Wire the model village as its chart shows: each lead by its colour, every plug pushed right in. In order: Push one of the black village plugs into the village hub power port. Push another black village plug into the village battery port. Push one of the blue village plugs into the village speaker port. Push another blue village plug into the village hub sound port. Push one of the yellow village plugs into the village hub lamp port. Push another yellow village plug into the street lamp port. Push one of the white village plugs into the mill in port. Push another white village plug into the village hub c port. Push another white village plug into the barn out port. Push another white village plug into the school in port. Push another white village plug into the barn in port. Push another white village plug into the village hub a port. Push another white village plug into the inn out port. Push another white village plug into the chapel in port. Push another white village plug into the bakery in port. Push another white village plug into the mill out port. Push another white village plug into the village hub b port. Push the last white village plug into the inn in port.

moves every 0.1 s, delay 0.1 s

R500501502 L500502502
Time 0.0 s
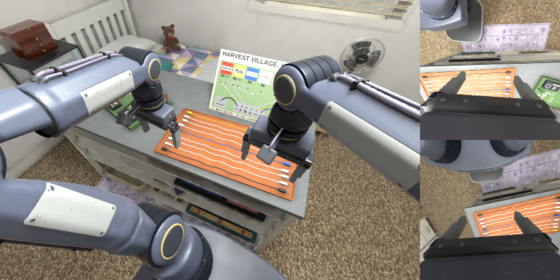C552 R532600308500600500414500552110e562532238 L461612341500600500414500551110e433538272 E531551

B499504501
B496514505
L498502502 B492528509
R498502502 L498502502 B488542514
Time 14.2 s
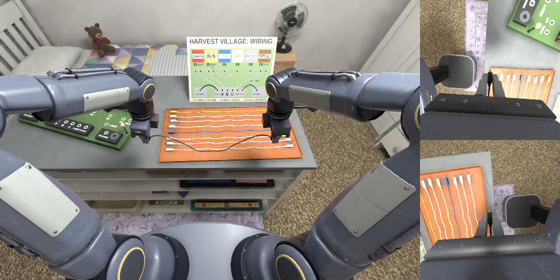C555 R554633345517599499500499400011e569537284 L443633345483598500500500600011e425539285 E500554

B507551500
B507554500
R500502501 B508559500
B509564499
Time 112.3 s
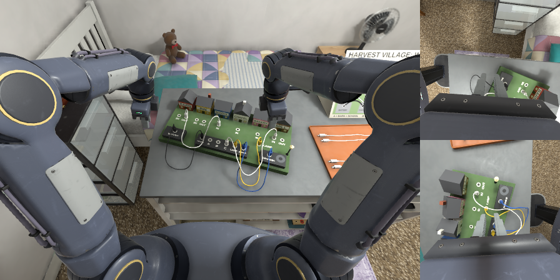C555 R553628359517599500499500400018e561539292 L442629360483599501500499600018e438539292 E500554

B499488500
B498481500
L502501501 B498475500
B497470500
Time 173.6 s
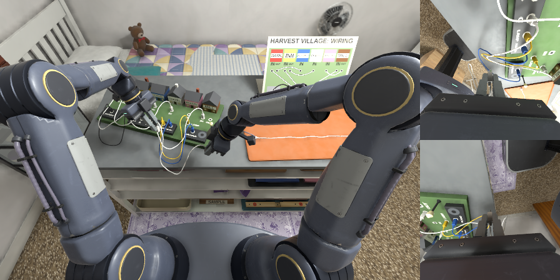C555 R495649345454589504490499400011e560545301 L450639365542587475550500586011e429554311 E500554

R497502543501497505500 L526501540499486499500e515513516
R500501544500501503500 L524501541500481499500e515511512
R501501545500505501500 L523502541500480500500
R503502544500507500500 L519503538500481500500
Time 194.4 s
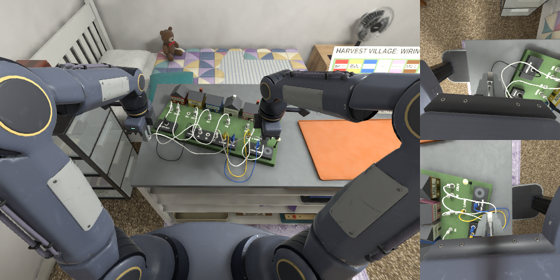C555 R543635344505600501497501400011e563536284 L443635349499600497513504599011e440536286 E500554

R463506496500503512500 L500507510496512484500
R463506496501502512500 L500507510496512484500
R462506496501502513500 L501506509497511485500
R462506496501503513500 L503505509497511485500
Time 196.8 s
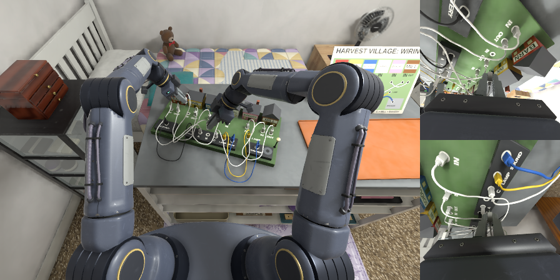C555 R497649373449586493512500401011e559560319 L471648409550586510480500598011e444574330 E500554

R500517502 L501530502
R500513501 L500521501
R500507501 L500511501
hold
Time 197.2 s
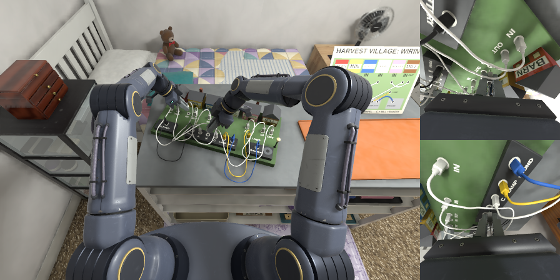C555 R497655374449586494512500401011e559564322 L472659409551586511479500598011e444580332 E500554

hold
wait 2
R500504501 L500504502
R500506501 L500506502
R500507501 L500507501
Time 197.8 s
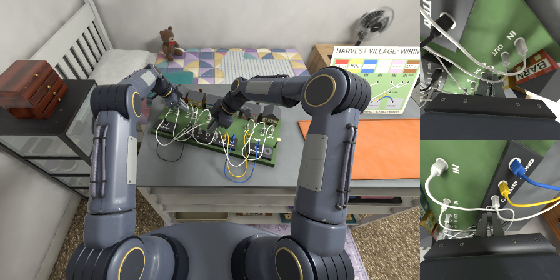C555 R497656374449586494512500401011e559564322 L472661409551586511479500598011e444580333 E500554

R500506502 L500507501
R500508501 L500508501
R500510501 L500510502
R500512501 L499512501
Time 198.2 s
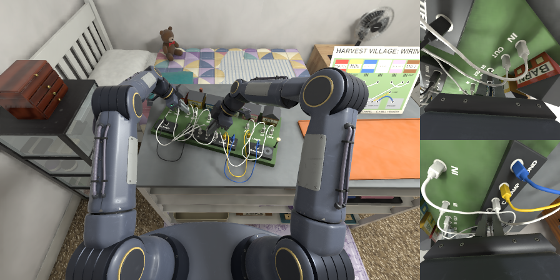C555 R497658374449586494512500401011e558565323 L472663409551585511479500598011e444581333 E500554

R500514501 L500514501
R500513501 L500513501
hold
hold
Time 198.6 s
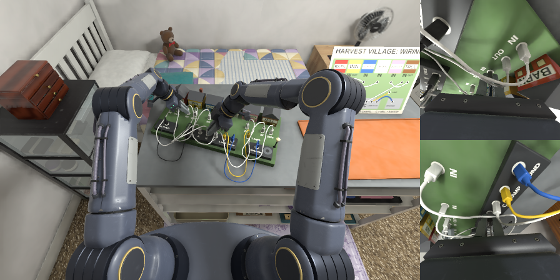C555 R497660375449586494512500401011e559567324 L472665410551585511479499598011e443583334 E500554

hold
hold
R500504501 L500504501
R500501501 L500501501
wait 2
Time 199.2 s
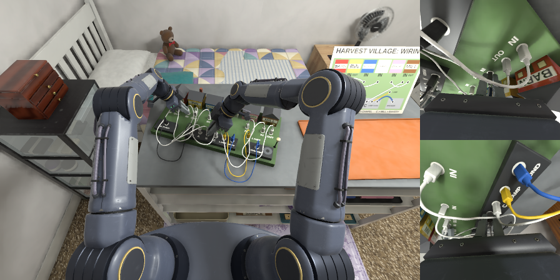C555 R497660374449586494512500401011e559566324 L472665410551585511479500598011e444583334 E500554

hold
hold
R500501501500500501510 L499500501500500500510
R500501501500500501507 L499500501500500500507
hold
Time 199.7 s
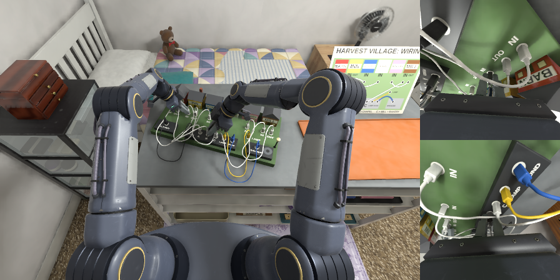C555 R497660374449586494512500401011e559566323 L472665409550586511479500598011e444582333 E500554

hold
L500502501
hold
R503498502 L498498501
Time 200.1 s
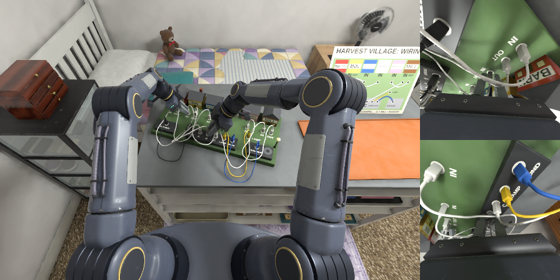C555 R497660374449586494512500401018e559566323 L472664409550586511479500598018e444582333 E500554

R507491502 L494491500
R511482502500500499500 L489482499
R513475502 L487474499499500501500
R512468503500500497500 L487466499499500504500e503478489
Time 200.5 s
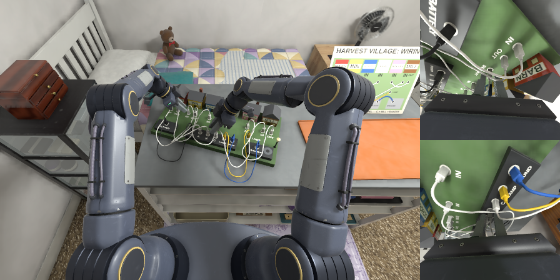C555 R500655374449586494512500401018e560564322 L469659409550586511479500598018e442579332 E500554

R511460503501500494500 L489458499498500507500
R513457501501500490500 L490456495498501510500
R518459499501500488500 L488459488497501512500
R527468495501501487500 L486467478497502514500
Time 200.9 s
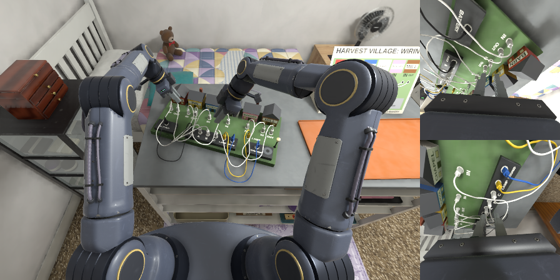C555 R505638375458591495512500401018e560556315 L464641407541591509480499598018e444571328 E500554

R535482491501502485500e497477474 L484480467498504515500
R544492487501503483500e498479474 L482490458498506516500
R548498485501504483500 L480494453498507517500
R551501484500504483500 L480496452497507517500
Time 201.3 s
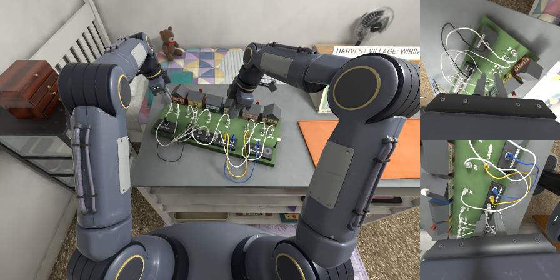C555 R520630370478598498509500400018e558547305 L457633392521598505486498599018e449557318 E500554

R551501484500504483500 L480496452497507517500e512467460
R551500485501504482500 L480497452498506517500
R551500485501504482500 L480496452498506517500
R545500486501503484500 L481496457498506516500
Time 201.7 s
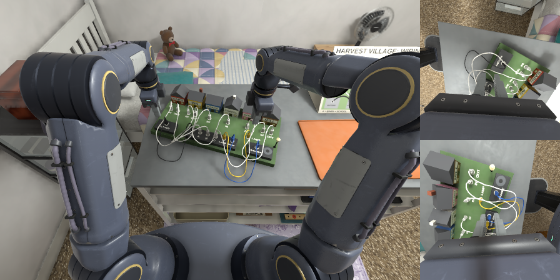C555 R541630363502600500502500400018e560542297 L449631372498600502495498600018e452545303 E500554

R536501489500502488500 L485497467498505513500
R522501494500501493500 L491499480498503508500
R510501498500501496500 L496501492
hold
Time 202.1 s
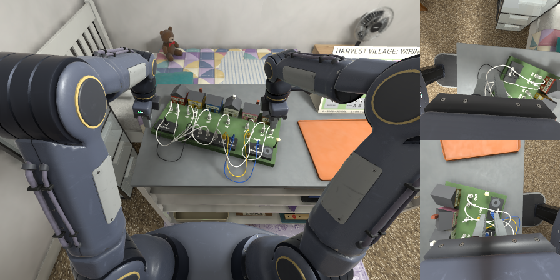C555 R554629359516599500499500400018e561539292 L443629360483599500501500600018e453538291 E500554

hold
hold
hold
hold
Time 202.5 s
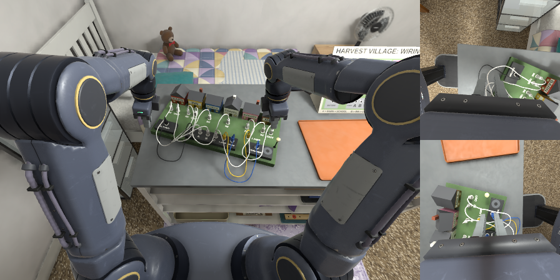C555 R554629359517599500499500400018e561539292 L443629360483599500501500600018e453538291 E500554

hold
hold
hold
hold
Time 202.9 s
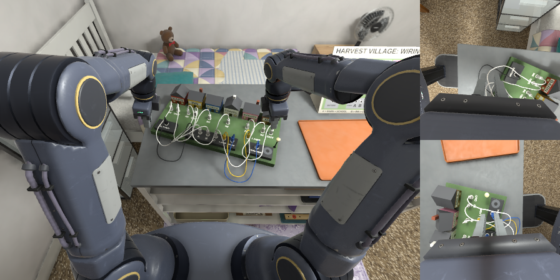C555 R554629359517599500499500400018e561539292 L443629360483599500501500600018e453538291 E500554

hold
hold
hold
hold
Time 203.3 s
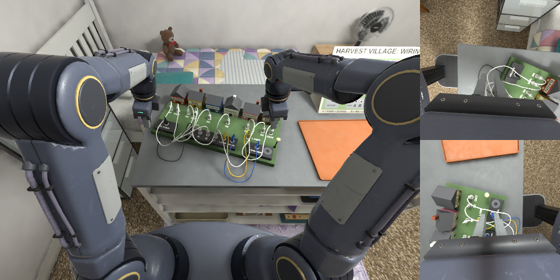C555 R554629359517599500499500400018e561539292 L443629360483599500501500600018e453538291 E500554

done
